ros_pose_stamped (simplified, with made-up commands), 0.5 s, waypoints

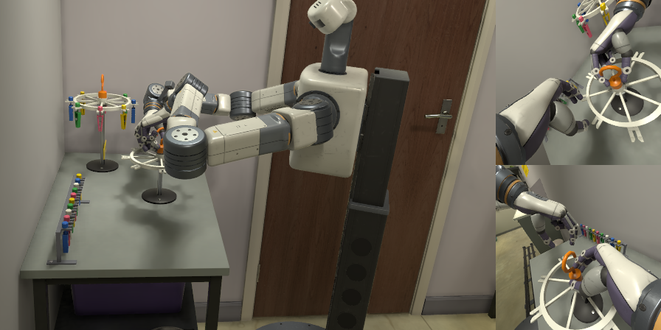R 543 23 174, -66 39 -64, 46 89 8, 21, tips 15 28 124, 24 65 125, 6 64 125, -10 43 56, -22 42 51. L 516 125 204, 0 0 -100, -100 6 0, 45, tips 15 -17 125, 24 -77 126, 6 -76 125, -10 -41 66, -22 -39 59. Base. Camera -23 1523 748, 17 -92 -36, -97 -22 10
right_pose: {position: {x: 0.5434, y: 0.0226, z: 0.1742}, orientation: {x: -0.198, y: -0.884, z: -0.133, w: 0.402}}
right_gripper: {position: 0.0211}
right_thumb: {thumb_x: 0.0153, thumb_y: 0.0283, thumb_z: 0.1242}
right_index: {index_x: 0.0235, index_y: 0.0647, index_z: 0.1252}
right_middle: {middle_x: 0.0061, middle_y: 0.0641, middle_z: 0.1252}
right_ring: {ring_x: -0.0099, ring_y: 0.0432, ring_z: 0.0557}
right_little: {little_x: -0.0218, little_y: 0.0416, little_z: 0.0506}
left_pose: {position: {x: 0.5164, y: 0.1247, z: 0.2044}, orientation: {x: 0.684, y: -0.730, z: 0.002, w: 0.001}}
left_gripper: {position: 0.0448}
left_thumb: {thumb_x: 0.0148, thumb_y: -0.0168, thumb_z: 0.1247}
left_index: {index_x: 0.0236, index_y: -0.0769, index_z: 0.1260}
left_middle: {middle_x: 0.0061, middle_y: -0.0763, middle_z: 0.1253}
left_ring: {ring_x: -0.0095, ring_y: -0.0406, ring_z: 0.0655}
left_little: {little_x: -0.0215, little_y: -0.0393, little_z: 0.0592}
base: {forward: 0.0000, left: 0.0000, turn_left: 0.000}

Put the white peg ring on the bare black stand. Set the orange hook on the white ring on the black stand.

right_pose: {position: {x: 0.5418, y: 0.0206, z: 0.1736}, orientation: {x: -0.364, y: -0.830, z: -0.207, w: 0.368}}
right_gripper: {position: 0.0059}
right_thumb: {thumb_x: 0.0172, thumb_y: 0.0437, thumb_z: 0.1202}
right_index: {index_x: 0.0222, index_y: 0.0557, index_z: 0.1220}
right_middle: {middle_x: 0.0063, middle_y: 0.0561, middle_z: 0.1225}
right_ring: {ring_x: -0.0103, ring_y: 0.0428, ring_z: 0.0556}
right_little: {little_x: -0.0213, little_y: 0.0414, little_z: 0.0508}
left_pose: {position: {x: 0.5166, y: 0.1242, z: 0.2046}, orientation: {x: 0.684, y: -0.729, z: -0.001, w: -0.002}}
left_gripper: {position: 0.0449}
left_thumb: {thumb_x: 0.0147, thumb_y: -0.0169, thumb_z: 0.1247}
left_index: {index_x: 0.0236, index_y: -0.0768, index_z: 0.1260}
left_middle: {middle_x: 0.0061, middle_y: -0.0771, middle_z: 0.1253}
left_ring: {ring_x: -0.0095, ring_y: -0.0406, ring_z: 0.0656}
left_little: {little_x: -0.0213, little_y: -0.0393, little_z: 0.0593}
base: {forward: 0.0000, left: 0.0001, turn_left: 0.000}
